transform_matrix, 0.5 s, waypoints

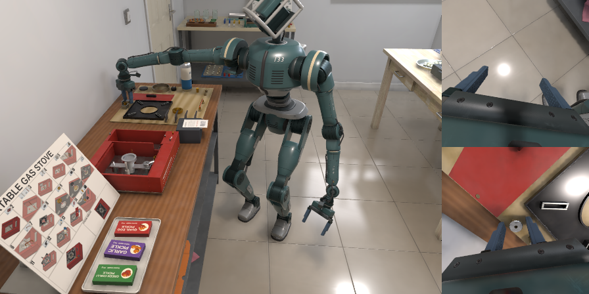R 305 -767 824, -1 0 -100, 7 100 0, 43. L 224 370 360, 51 -17 -84, -35 -94 -2, 110. Base. Camera 1513 645 1618, -71 -46 -53, -54 84 -1
right matrix: -0.998 0.070 -0.006 0.305 0.070 0.998 -0.003 -0.767 0.006 -0.003 -1.000 0.824; gripper: 0.043
left matrix: 0.789 -0.345 0.509 0.224 -0.303 -0.938 -0.167 0.370 0.535 -0.023 -0.845 0.360; gripper: 0.110
base: 0.000 0.000 0.000

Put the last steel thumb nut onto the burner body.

right matrix: -0.998 0.070 -0.007 0.305 0.070 0.998 -0.003 -0.767 0.006 -0.004 -1.000 0.824; gripper: 0.000
